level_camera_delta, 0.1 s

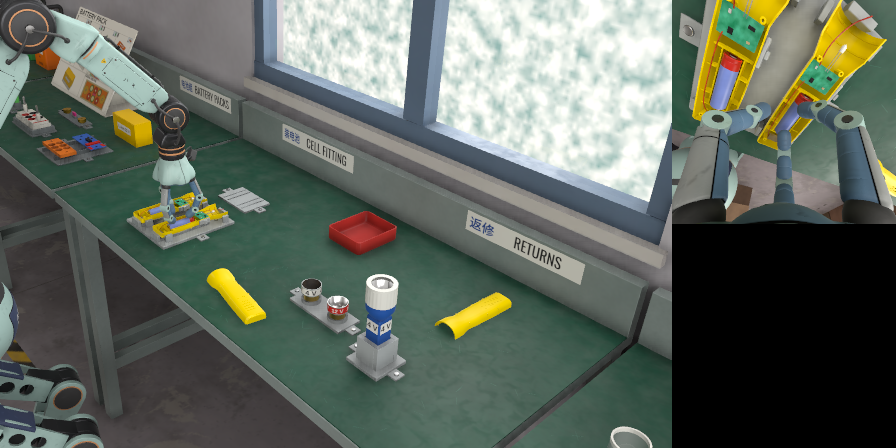R -348 816 1496, 1 100 0, 68 0 -74, 35, tips 0 -26 146, 22 13 146, -22 13 146. Base. Camera 866, 2 49 87, 100 -4 0

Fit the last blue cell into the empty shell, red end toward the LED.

R500476500500500501502t500500500i501500501m498501501
